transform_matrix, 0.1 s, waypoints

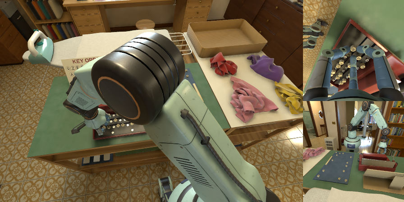R 348 403 883, 8 -1 -100, 99 11 7, 20, tips 0 -18 147, 16 9 147, -16 8 146. Base. Head -8 56. Camera 43 200 1515, 55 -8 -83, -14 -99 0
matrix: -0.109 0.991 0.075 0.348 0.994 0.109 -0.006 0.403 -0.014 0.074 -0.997 0.883; gripper: 0.020; thumb: 0.000 -0.018 0.147; index: 0.016 0.009 0.147; middle: -0.016 0.008 0.146
base: 0.000 0.000 0.000
head: -0.138 0.980

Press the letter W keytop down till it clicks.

matrix: -0.074 0.996 0.058 0.348 0.997 0.075 -0.005 0.403 -0.010 0.057 -0.998 0.881; gripper: 0.014; thumb: 0.000 -0.013 0.147; index: 0.012 0.007 0.147; middle: -0.013 0.007 0.147
base: -0.001 0.000 0.000
head: -0.138 0.978
